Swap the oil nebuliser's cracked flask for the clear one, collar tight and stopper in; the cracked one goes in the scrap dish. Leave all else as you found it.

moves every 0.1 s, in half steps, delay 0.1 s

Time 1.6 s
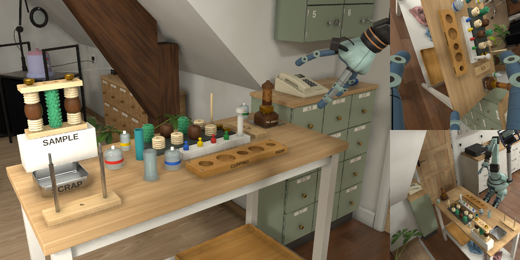C518 R580545491444573539520467592142t500418647i571541647m429541647e692488426

hold
R500494500
R500482500e500484497
R500468500e499466496
R500456500e499458496
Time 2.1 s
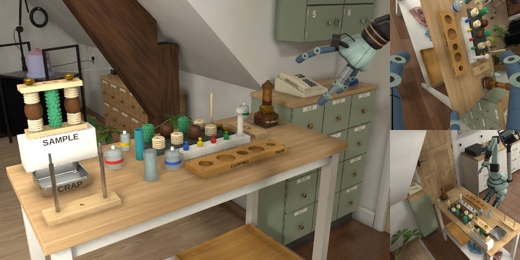C518 R581540491444573539520467592142t500418647i571541647m429541647e692484426

R500448500e500460497
R500452500e499462498
R498460501e499462498
R498460501e499462498
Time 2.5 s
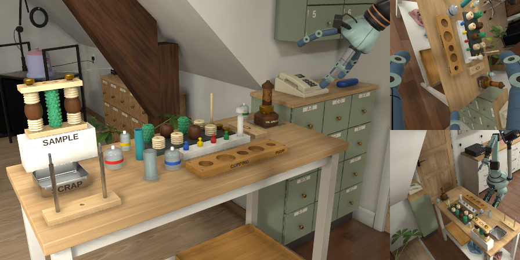C518 R580530491444573539520467592142t500418647i571541647m429541647e692476425

R500460500e499462498
R500460500e499462498
R500462500e499460498
R500470500e499458498
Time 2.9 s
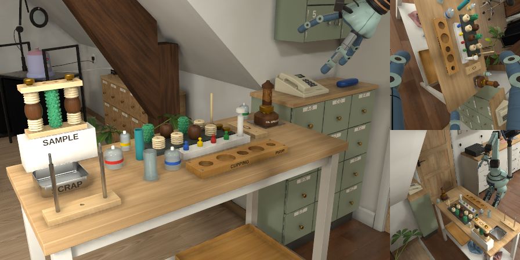C518 R580521491444573539520467592142t500418647i571541647m429541647e692467425

R500486500e497470500
hold
hold
hold
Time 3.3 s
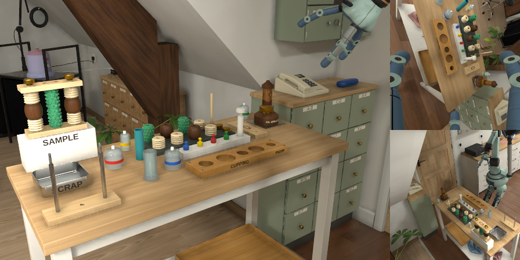C518 R580520491444573539520467592142t500418647i571541647m429541647e691464425

hold
hold
B503502500
B511507499
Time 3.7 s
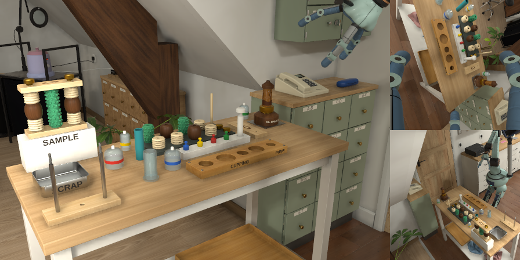C518 R580520491444573539520467592142t500418647i571541647m429541647e691464425

B520514498
B529520498
B537526497
B543530497
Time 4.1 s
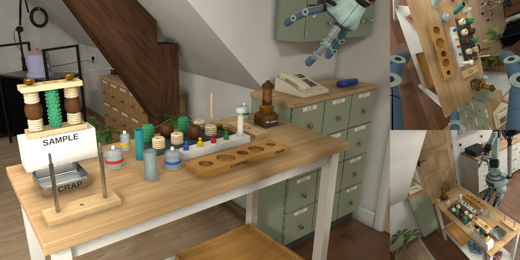C518 R567519496444573539521467592142t500418647i571541647m429541647e678464429

B547532496
B549534496
B549534496
B547532496
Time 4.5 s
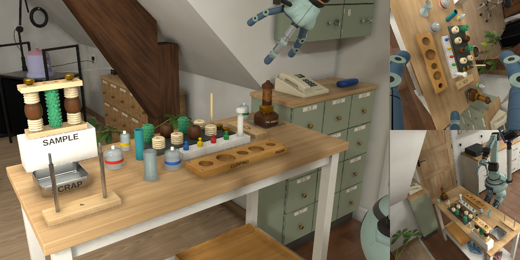C518 R543520505445573540522467592142t500418647i571541647m429541647e653464437

B544530497
B538526497
B531522498
B522515498
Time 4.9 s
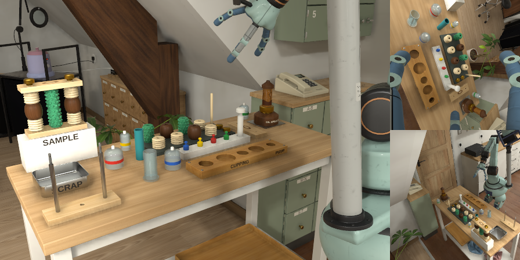C518 R523520513445573540523467592142t500418647i571541647m429541647e633464444

B513509499
hold
hold
R502500513498508501500t500502500i498499500m502499500 B500500500
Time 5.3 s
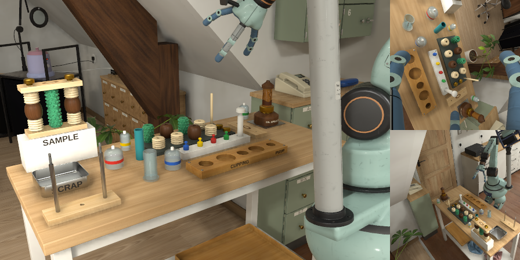C518 R520520514445573540523467591142t500418647i571541647m429541647e630464445

R498502531494516502500t500512500i490494500m510494500
R491504550490522503500i490494500m510494500
R496504560487528502500t500510499i491495499m509495499
R502504565486532505500t500506499i491495499m509495499
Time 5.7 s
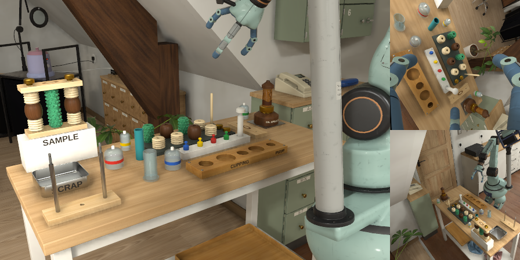C518 R520520524451575543538474589122t500431647i560534647m440534647e621461447

R503508574486534505500t500505500i490495500m510495500
R505512580486536505500t500505500i489494500m511494500
R509512579489536505500t500507500i489494500m511494500
R514512578489536505500t500508500i490494500m510494500
